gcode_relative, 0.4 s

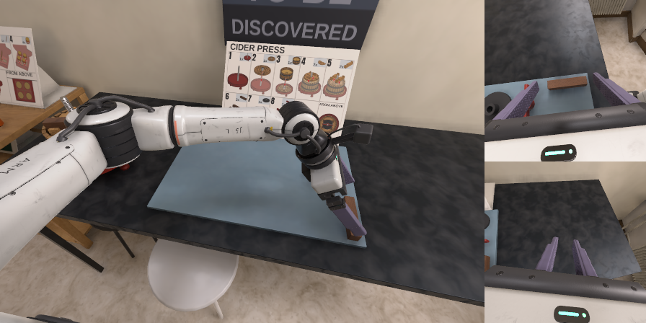R 458 -473 199, 64 -21 -74, -30 -95 0, 34. L 466 -175 79, 2 -63 -78, -100 -3 0, 128. Base. Head 12 46. Camera 149 17 495, 68 14 -72, 21 -98 0

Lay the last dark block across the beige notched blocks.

T2 G91 G1 X0.0 Y-12.0 Z-27.6 A0.0 B0.0 C-0.5 S127.7
